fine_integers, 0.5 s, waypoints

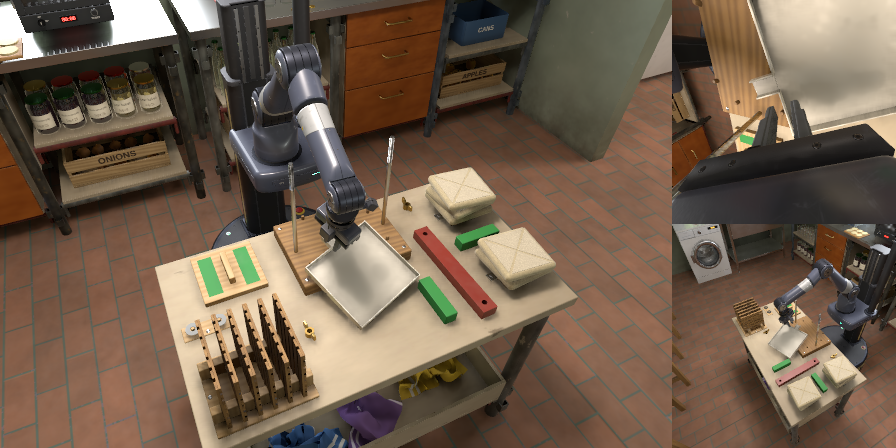R 558 -40 133, -31 1 -95, 90 32 -29, 22. Base. Camera 1340 -431 1055, -64 33 -70, 44 90 1
55788,-4043,13283,-16745,-23276,2495,2200,0,0,0

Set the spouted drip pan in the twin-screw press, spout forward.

53966,-4550,8303,-16849,-23254,2670,2200,-8,-2,-2
